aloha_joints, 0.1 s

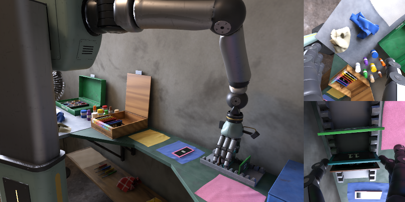R joints 88 98 -130 88 -48 1 -74, 244 -658 58, 0 -1 -100, -90 44 0, 103, tips 0 -63 145, 23 84 143, 0 58 147, -23 80 144. L joints 136 75 -134 132 -84 9 -22, 368 371 303, -1 0 -100, 97 25 -1, 126, tips 0 76 145, 23 -74 147, 0 -74 147, -23 -74 147. Torso joints 881. Base. Camera -543 -585 454, 92 32 -24, 33 -94 2
[2.379, 1.312, -2.345, 2.307, -1.461, 0.153, -0.388, 1.00, 0.000, 0.076, 0.145, 0.023, -0.074, 0.147, 0.000, -0.074, 0.147, -0.023, -0.074, 0.147, 1.538, 1.718, -2.273, 1.540, -0.832, 0.020, -1.284, 0.81, 0.000, -0.063, 0.145, 0.023, 0.084, 0.143, 0.000, 0.058, 0.147, -0.023, 0.080, 0.144, 0.881, 0.000, 0.000, 0.000]

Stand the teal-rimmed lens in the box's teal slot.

[2.379, 1.313, -2.345, 2.307, -1.462, 0.153, -0.388, 1.00, 0.000, 0.076, 0.145, 0.023, -0.074, 0.147, 0.000, -0.074, 0.147, -0.023, -0.074, 0.147, 1.536, 1.720, -2.267, 1.542, -0.836, 0.019, -1.285, 0.70, 0.000, -0.053, 0.146, 0.023, 0.081, 0.144, 0.000, 0.042, 0.147, -0.023, 0.079, 0.145, 0.881, 0.000, 0.000, 0.000]
